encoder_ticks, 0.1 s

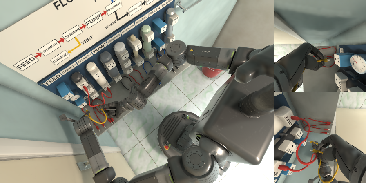R joints 76 -9 -94 80 -152 51 74, 496 280 220, 77 64 5, -5 13 -99, 6, tips 16 35 125, 24 57 126, 6 56 126, -10 43 56, -22 42 51. L joints 57 58 -58 86 -117 68 -46, 579 361 144, 52 -58 -63, -3 -74 67, 5, tips 15 -35 124, 23 -54 126, 6 -56 125, -10 -43 56, -22 -42 51. Torso joints 379. Base. Camera 151 279 972, 31 -23 -92, -79 -61 -11
2918,1943,979,2957,321,2631,2890,6,16,35,125,24,57,126,6,56,126,-10,43,56,-22,42,51,2697,2706,1390,3032,717,2823,1524,5,15,-35,124,23,-54,126,6,-56,125,-10,-43,56,-22,-42,51,379,0,0,2048

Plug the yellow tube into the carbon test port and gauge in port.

2932,1944,970,2888,335,2583,2862,0,16,49,120,22,50,123,6,48,122,-10,42,56,-21,41,52,2695,2708,1390,3039,711,2818,1528,0,17,-53,118,21,-44,122,5,-48,121,-10,-44,56,-21,-41,51,378,0,0,2048
